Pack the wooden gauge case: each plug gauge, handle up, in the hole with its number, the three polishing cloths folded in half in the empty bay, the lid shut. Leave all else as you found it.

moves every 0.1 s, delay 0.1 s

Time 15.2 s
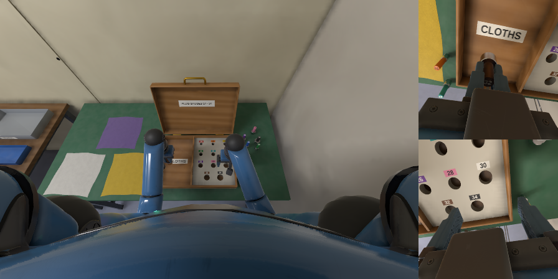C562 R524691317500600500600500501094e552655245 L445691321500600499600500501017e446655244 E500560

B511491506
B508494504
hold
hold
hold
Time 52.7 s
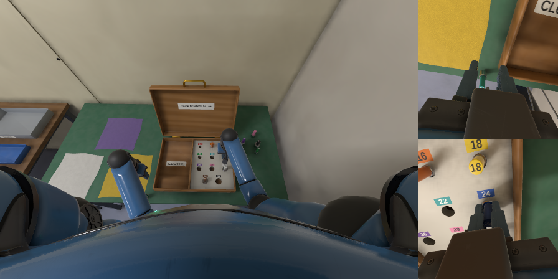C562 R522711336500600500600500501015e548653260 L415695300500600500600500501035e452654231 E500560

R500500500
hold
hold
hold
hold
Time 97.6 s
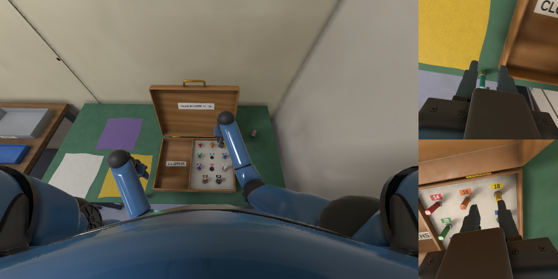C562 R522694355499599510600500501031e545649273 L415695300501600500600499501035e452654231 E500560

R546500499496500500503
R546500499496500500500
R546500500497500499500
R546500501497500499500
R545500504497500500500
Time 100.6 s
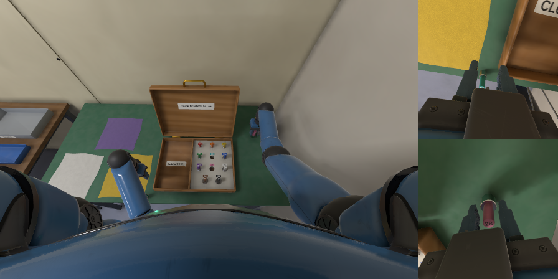C562 R571713378500600500600500500034e561633301 L415695300500600500600500501035e452654231 E500560

hold
R500500500500500500466
hold
R500499500
hold
hold
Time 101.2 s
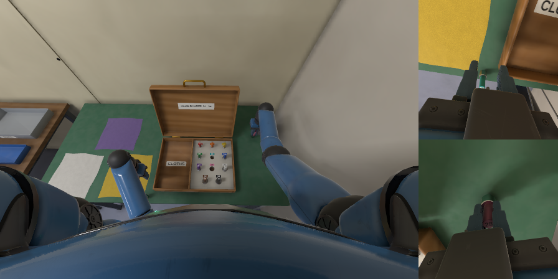C562 R571713378500600500600500500016e561633301 L415695300500600500600500501035e452654231 E500560

hold
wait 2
R500492500
R500484500
R500474499
R499466498
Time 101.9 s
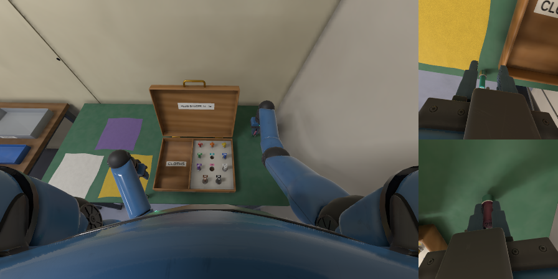C562 R571704378500600500600500500016e561635299 L415695300500600500600500501035e452654231 E500560

R497460493
R492461485500500499500
R485475473
R479491462
R477499456
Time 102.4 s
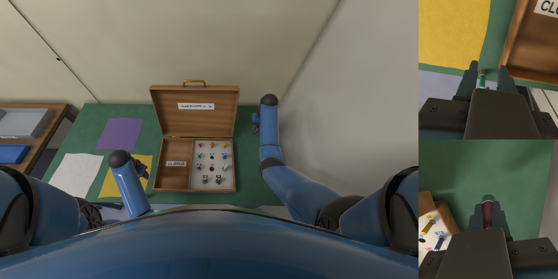C562 R565691366501600501600499500016e558643287 L415695300500600500600500501035e452654231 E500560

R475500456
R471500461
R465500466
R461500470
R458501473
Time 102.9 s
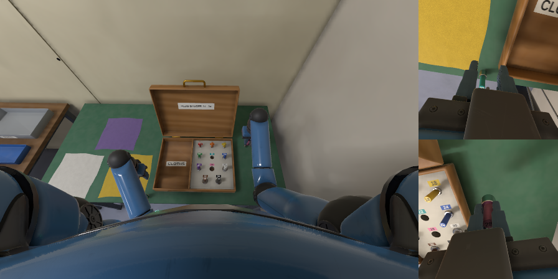C562 R546691345501600501600499500016e552651268 L415695300500600500600500501035e452654231 E500560

R457501475
R458500475
R458500474
R458500474
R457500475
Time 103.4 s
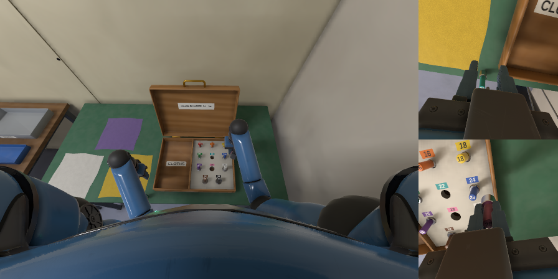C562 R525691332501600500600499500016e549654258 L415695300500600500600500501035e452654231 E500560

R457500475
R458502475
R460506476
R472517483
R485526491
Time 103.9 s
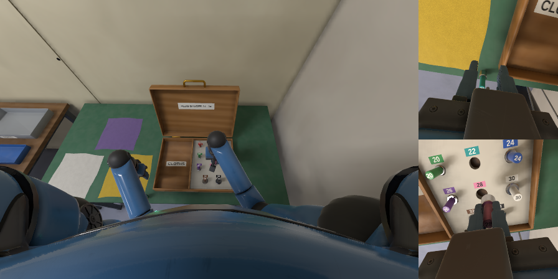C562 R504696319501600500600499500016e547654254 L415695300500600500600500501035e452654231 E500560

R494526497
R498519499
R500509500
R500502500
hold
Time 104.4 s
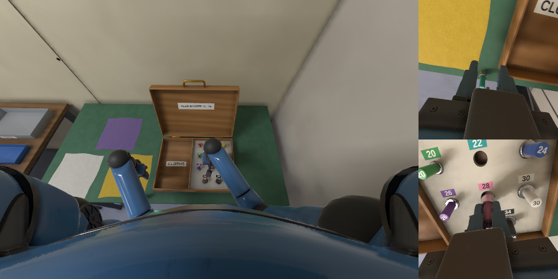C562 R503703318500600500600500500016e547654252 L415695300500600500600500501035e452654231 E500560

hold
R500500500
R500501500
R500502501
R500502500
R500503500
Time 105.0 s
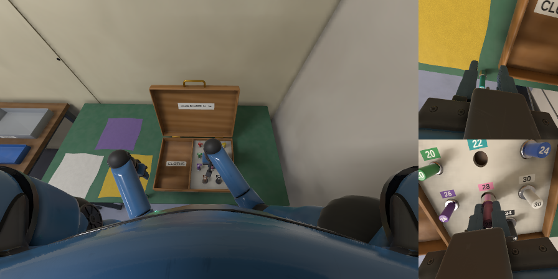C562 R503704318501600500600499500016e547654253 L415695300500600500600500501035e452654231 E500560

R500504500
R500504500
R500505500
R500505499
R500504500
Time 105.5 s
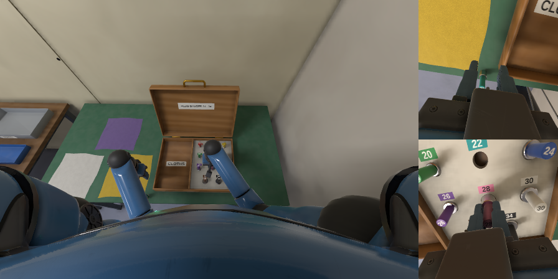C562 R503707319501600500600499500016e547654252 L415695300500600500600500501035e452654231 E500560

R500504500
R500505500
R500505499
R500505500
R500505500
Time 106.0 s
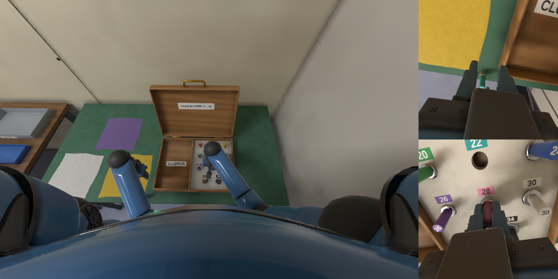C562 R503711319501600500600499500016e547654252 L415695300500600500600500501035e452654231 E500560

R500504500
R500504499
R500499500
hold
hold
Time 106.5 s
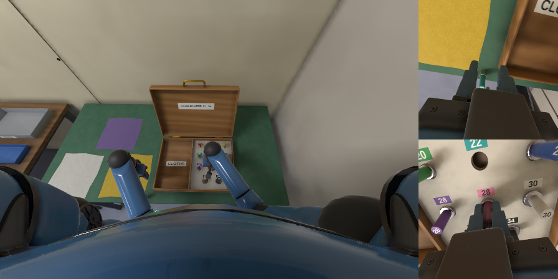C562 R503711319501600500600499500016e547654252 L415695300500600500600500501035e452654231 E500560

hold
hold
hold
R500500499500500500516
hold
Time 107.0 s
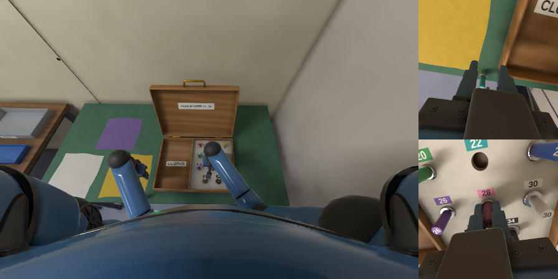C562 R503711319501600500600499500016e547654252 L415695300500600500600500501035e452654231 E500560

hold
hold
hold
hold
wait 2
R501484500
